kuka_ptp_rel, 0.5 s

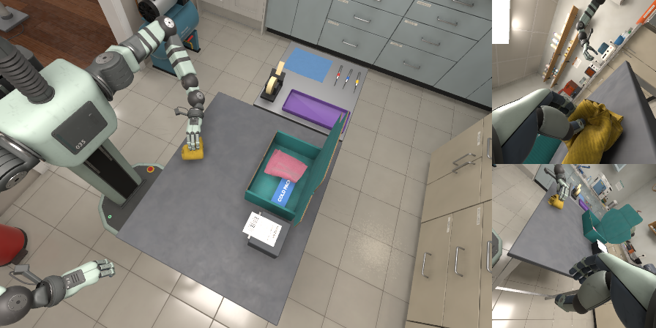R joints 154 72 32 111 52 -34 -108, 422 -299 155, 0 1 -100, 42 91 1, 40, tips 13 13 104, 17 66 105, 3 65 105, -10 66 102. L joints 101 99 40 128 -3 -26 -125, 355 211 52, 35 -56 -75, -40 64 -66, 4, tips 14 -34 103, 17 -51 105, 4 -51 105, -11 -46 102. Torso joints 714. Base. Camera 758 -142 929, -18 41 -89, 86 50 5

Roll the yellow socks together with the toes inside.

R: GRIP(40.1)
L: PTP_REL {A1 0.00, A2 0.16, A3 0.08, A4 0.29, A5 0.17, A6 0.18, A7 -0.06}
L: GRIP(0.0)
L: SET_thumb({thumb_x 0.9, thumb_y -1.4, thumb_z -0.3})
L: SET_ring({ring_x -0.2, ring_y 0.9, ring_z 0.5})
